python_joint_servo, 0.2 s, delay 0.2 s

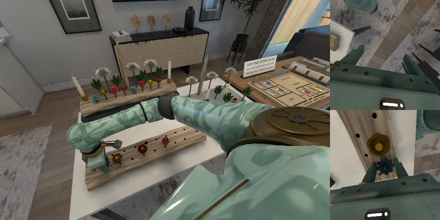R joints 68 14 -87 85 97 -102 34, 443 -27 66, 0 0 -100, -94 34 0, 47. L joints 137 90 -118 122 144 -128 79, 326 424 309, 0 0 -100, 0 100 0, 110. Torso joints 399. Base. Head -43 44. Camera 106 -56 606, 52 -49 -70, -68 -73 0
right.servo_j([1.195, 0.249, -1.511, 1.492, 1.693, -1.787, 0.586])
right.gripper.move(0.047)
left.servo_j([2.386, 1.572, -2.057, 2.138, 2.508, -2.234, 1.379])
left.gripper.move(0.110)
torso.move(0.399)
base.move(0.000, 0.000, 0.000)
head.move(-0.753, 0.773)

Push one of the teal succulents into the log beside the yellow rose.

right.servo_j([1.155, 0.236, -1.517, 1.448, 1.635, -1.743, 0.546])
right.gripper.move(0.043)
head.move(-0.752, 0.773)
